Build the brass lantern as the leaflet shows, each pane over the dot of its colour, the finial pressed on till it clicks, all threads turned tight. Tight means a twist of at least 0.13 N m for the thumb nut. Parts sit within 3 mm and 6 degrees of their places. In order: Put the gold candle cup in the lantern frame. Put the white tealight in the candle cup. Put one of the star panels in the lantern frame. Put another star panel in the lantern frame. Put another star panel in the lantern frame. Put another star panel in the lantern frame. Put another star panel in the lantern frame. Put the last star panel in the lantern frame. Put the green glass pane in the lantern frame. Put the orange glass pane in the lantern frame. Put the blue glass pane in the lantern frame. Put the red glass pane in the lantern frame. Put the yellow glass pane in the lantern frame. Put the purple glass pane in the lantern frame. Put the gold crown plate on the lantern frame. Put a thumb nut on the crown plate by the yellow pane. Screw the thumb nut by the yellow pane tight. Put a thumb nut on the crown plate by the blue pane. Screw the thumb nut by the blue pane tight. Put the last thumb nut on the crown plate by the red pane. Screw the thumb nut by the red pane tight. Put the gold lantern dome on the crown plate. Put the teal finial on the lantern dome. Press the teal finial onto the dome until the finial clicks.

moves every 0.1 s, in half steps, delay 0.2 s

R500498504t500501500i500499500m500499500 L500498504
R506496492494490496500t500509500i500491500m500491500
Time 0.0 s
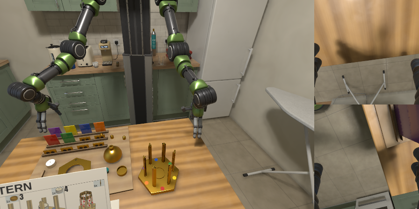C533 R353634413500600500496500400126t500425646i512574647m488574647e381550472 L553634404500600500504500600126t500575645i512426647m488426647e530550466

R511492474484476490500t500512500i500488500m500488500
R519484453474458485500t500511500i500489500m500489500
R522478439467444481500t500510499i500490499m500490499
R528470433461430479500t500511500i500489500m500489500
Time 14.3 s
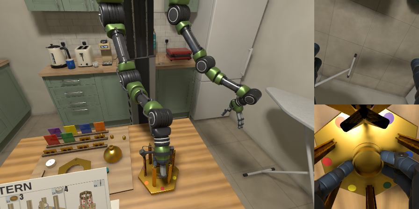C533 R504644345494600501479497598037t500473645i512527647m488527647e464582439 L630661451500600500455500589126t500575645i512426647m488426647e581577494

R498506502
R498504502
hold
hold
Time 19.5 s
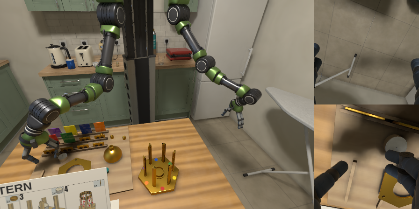C533 R379638355500600499585500553054t500464645i512534647m488534647e422590447 L630660451500600500455500589126t500575645i512426647m488426647e581577494

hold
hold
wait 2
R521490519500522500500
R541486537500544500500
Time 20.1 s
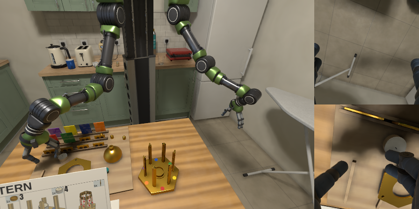C533 R380638356500600499585500553054t500464645i512534647m488535647e422590447 L630660451500600500455500589126t500575645i512426647m488426647e581577494

R555492551500558500500
R553502551500558500500
R539506539502540500500
R521504521
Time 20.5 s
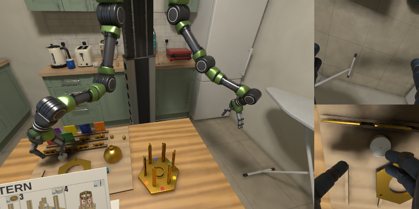C533 R386637361500600499594500534054t500464645i512534647m488535647e425592449 L630660451500600500455500589126t500575645i512426647m488426647e581577494

R508502510502508500500
hold
hold
hold
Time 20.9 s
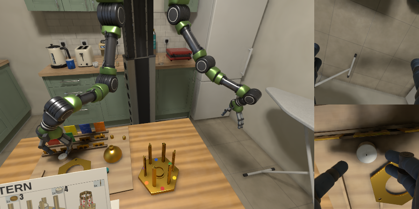C533 R389638364500600500598500521054t500464645i512534647m488535647e427593452 L630660451500600500455500589126t500575645i512426647m488426647e581577494

R498520502
R496540502
R496554502
R498552502
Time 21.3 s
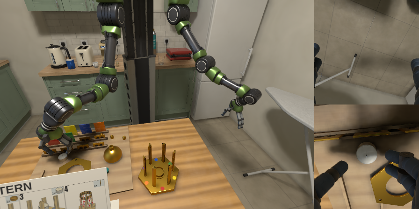C533 R389640364500600500598500521054t500464645i512534647m488535647e427593452 L630660451500600500455500589126t500575645i512426647m488426647e581577494

R500536502
R500520502
hold
Rt500504500i500496500m500495500
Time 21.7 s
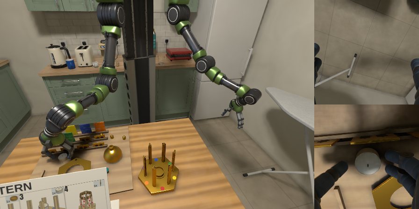C533 R389647364500600500598500521054t500464645i512534647m488535647e427593452 L630660451500600500455500589126t500575645i512426647m488426647e581577494

Rt500512500i500488500m500488500
Rt500512500i500488500m500488500
Rt500512500i500488500m500487500
Rt500506500i500495500m500495500
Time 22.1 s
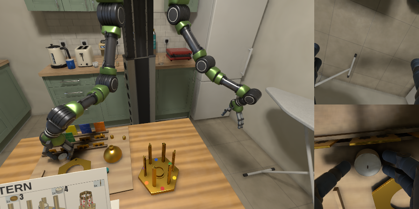C533 R389648364500600500598500521040t500471645i512528647m488528647e427593452 L630660451500600500455500589126t500575645i512426647m488426647e581577494

Rt500503499i500498499m500498499
Rt500506498i500496498m500496498
Rt500508496i500494497m500494497
Rt500507497
Rt500509498i500492498m500492498
hold
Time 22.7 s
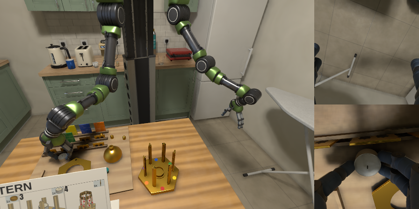C533 R389648364500600500598500521031t500476645i512524646m488523647e427593452 L630660451500600500455500589126t500575645i512426647m488426647e581577494

hold
hold
hold
R518470500500494500500
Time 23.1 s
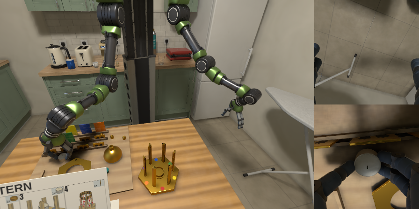C533 R389648364500600500598500521030t500476645i512523646m488523647e427593452 L630660451500600500455500589126t500575645i512426647m488426647e581577494

R540442495500484500500
R582420488498468500500
R616416483500452500500
R643420478500442498500
R655426476500438498500
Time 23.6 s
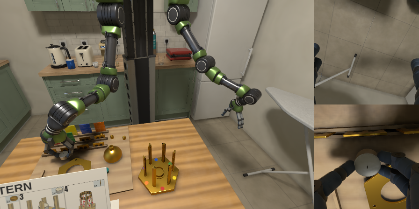C533 R394641363500600500596500528030t500476645i512523646m488523647e429594453 L630660451500600500455500589126t500575645i512426647m488426647e581577494

R659432474500436498500
R661436474500434500500
R661438474500434500500
R661440476500434498500
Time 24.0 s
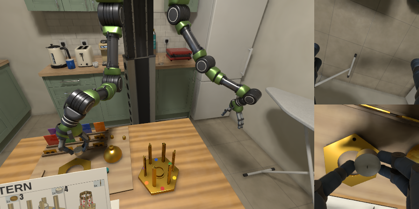C533 R420628359500600500580500561030t500476645i512523646m488523647e437594453 L630660451500600500455500589126t500575645i512426647m488426647e581577494

R663442476500434498500
R663446474500434498500
R665450474500434498500
R665452474500436498500
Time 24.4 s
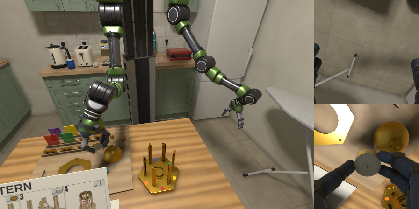C533 R446619355500600500553500585030t500476645i512523646m488523647e444592449 L630660451500600500455500589126t500575645i512426647m488426647e581577494

R667456474500436498500
R667460474500438498500
R669470474500438498500
R665482474500440498500
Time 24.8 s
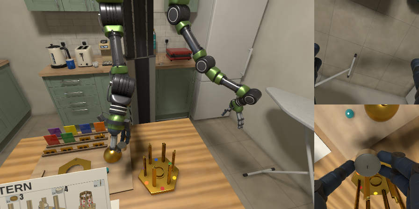C533 R470612351500600500524500597030t500476645i512523646m488523647e451589445 L630660451500600500455500589126t500575645i512426647m488426647e581577494

R639504478498450498500
R606522483498462498500
R562526492498478498500
R530516497
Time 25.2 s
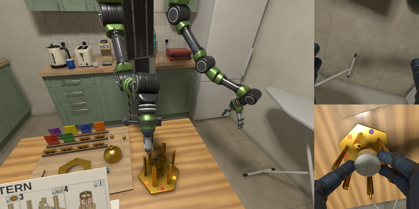C533 R498609346500600500488500599030t500476645i512523646m488523647e462582438 L630661451500600500455500589126t500575645i512426647m488426647e581577494

R508506500
hold
hold
hold
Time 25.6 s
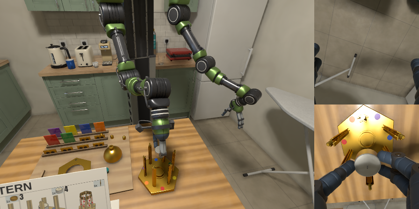C533 R504612345500600500481500598030t500476645i512523646m488523647e464581437 L630661451500600500455500589126t500575645i512426647m488426647e581577494

hold
hold
R496498500
hold
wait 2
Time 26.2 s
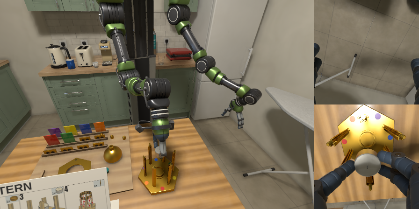C533 R504613345500600500481500598030t500476645i512523646m488523647e463581437 L630661451500600500455500589126t500575645i512426647m488426647e581577494

R498530502498500498500
R496564504494500496500
R496604506
R496624504496500496500
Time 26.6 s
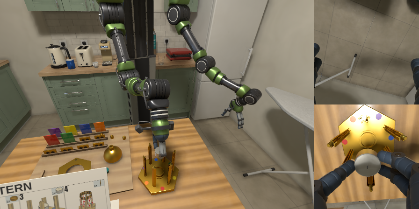C533 R504614345501600499481501598030t500476645i512523646m488523647e463581437 L630661451500600500455500589126t500575645i512426647m488426647e581577494

R498624504
R498610502
R498572502
hold
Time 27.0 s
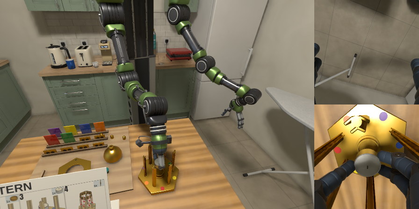C533 R504635345502600498481503598030t500476645i512523646m488523647e461585442 L630661451500600500455500589126t500575645i512426647m488426647e581577494

R498512502
hold
hold
R498498502
